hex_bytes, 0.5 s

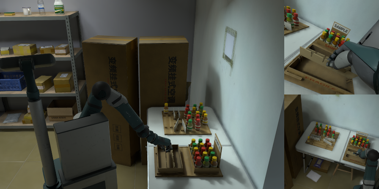R 130 970 1302, 12 94 31, 99 -9 -11, 0, tips 15 41 125, 20 53 126, 5 54 125. Base. Camera 1063, -1 41 91, 100 2 0

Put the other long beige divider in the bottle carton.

7CC8028078117E0803FFF800800800800800800800800800800800800
